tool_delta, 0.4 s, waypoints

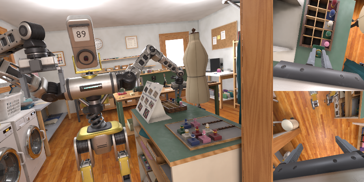R -340 62 569, 0 100 0, 97 0 23, 110. L 308 306 1294, -6 94 33, 98 -1 19, 18. Base. Camera 447, -2 17 98, 99 12 0

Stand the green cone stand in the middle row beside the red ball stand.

R500500500 L634486547502501496482 B499500500
